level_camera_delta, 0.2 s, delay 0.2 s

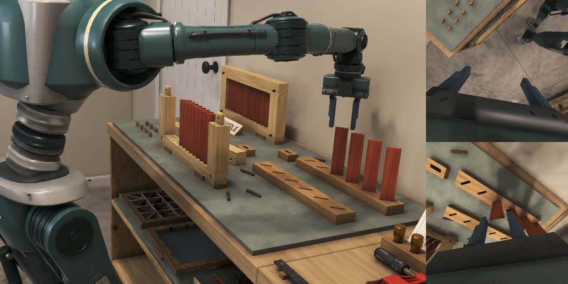R 343 310 1306, 0 100 0, 94 -1 -35, 42. L -409 212 1636, 0 100 0, -44 0 -90, 110. Base. Camera 484, 1 27 96, 100 -4 0

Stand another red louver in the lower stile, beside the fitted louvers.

R500510500500500500499 L500500500
